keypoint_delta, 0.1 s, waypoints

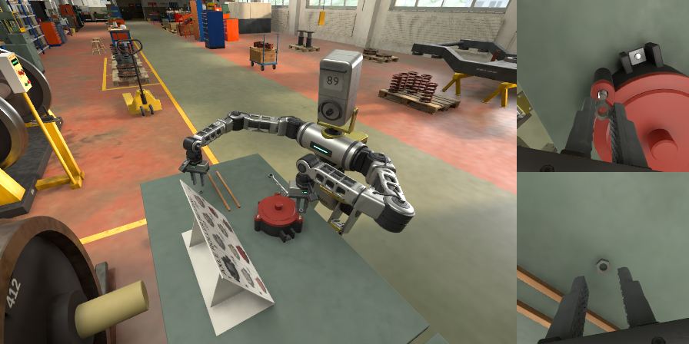R -284 706 911, 0 100 0, -98 0 20, 32. L 169 650 673, 0 100 0, -100 0 10, 16. Base. Camera 774, 0 58 82, 100 0 0

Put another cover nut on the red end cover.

R500499500 L500516502506500499497500498 B500500500
